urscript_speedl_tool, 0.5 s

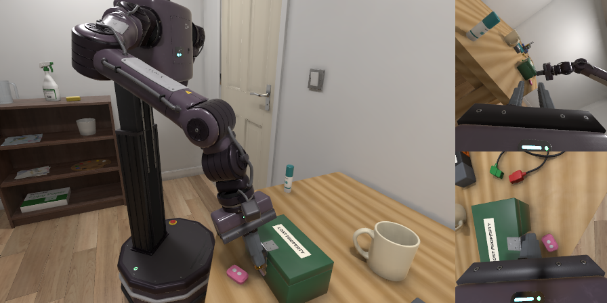R 66 373 381, 33 93 -13, -89 26 -38, 0. L 11 340 777, 39 0 -92, -54 -81 -23, 28. Camera 1233, 1 36 93, 100 -2 0

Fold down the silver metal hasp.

speedl(in_tool([0.003, 0.001, -0.018, 0.00, 0.00, 0.00]), a=5) # right
rq_move(255) # right
speedl(in_tool([0.000, 0.000, 0.000, 0.00, 0.00, 0.00]), a=5) # left
rq_move(190) # left
